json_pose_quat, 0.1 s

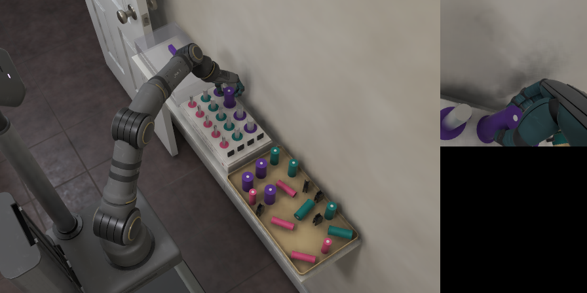R 561 215 100, 1 -2 -100, 86 -51 2, 31, tips 13 16 105, 18 60 105, 4 59 105. Base. Camera 12 -651 1347, 28 48 -83, 83 -56 -4
{"arm": {"position": [0.561, 0.215, 0.100], "rotation": [0.011, 0.869, 0.494, 0.001], "gripper": 0.031, "thumb": [0.013, 0.016, 0.105], "index": [0.018, 0.060, 0.105], "middle": [0.004, 0.059, 0.105]}, "base": [0.000, 0.000, 0.000]}

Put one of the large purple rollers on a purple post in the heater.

{"arm": {"position": [0.560, 0.214, 0.129], "rotation": [0.008, 0.872, 0.490, 0.003], "gripper": 0.034, "thumb": [0.013, 0.014, 0.105], "index": [0.018, 0.062, 0.105], "middle": [0.004, 0.061, 0.105]}}
